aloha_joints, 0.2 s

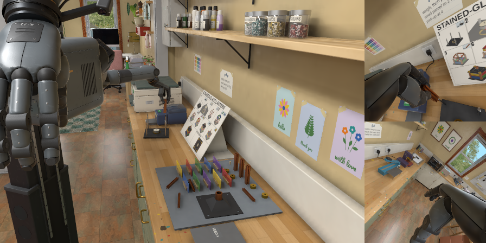R joints 62 114 -44 97 -100 91 -117, 479 -499 530, -1 0 -100, 50 -87 0, 96, tips 17 -13 122, 29 106 123, 6 107 125, -18 107 121. L joints -44 45 57 75 65 -53 0, 69 845 195, 7 -3 -100, -49 -87 -1, 6, tips 17 -36 122, 24 -58 125, 6 -58 124, -14 -43 56. Torso joints 849. Base. Camera 740 -762 660, -31 89 -32, 94 33 0
[-0.759, 0.786, 0.993, 1.312, 1.132, -0.920, -0.007, 0.06, 0.017, -0.036, 0.122, 0.024, -0.058, 0.125, 0.006, -0.058, 0.124, -0.014, -0.043, 0.056, 1.083, 1.986, -0.764, 1.700, -1.751, 1.586, -2.045, 1.00, 0.017, -0.013, 0.122, 0.029, 0.106, 0.123, 0.006, 0.107, 0.125, -0.018, 0.107, 0.121, 0.849, 0.000, 0.000, 0.000]

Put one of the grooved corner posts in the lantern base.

[-0.763, 0.759, 0.994, 1.339, 1.113, -0.890, -0.005, 0.00, 0.023, -0.068, 0.107, 0.022, -0.034, 0.114, 0.006, -0.041, 0.114, -0.014, -0.043, 0.056, 1.082, 1.987, -0.765, 1.700, -1.749, 1.584, -2.046, 1.00, 0.017, -0.013, 0.122, 0.029, 0.106, 0.124, 0.006, 0.107, 0.125, -0.018, 0.107, 0.121, 0.849, 0.000, 0.000, 0.000]
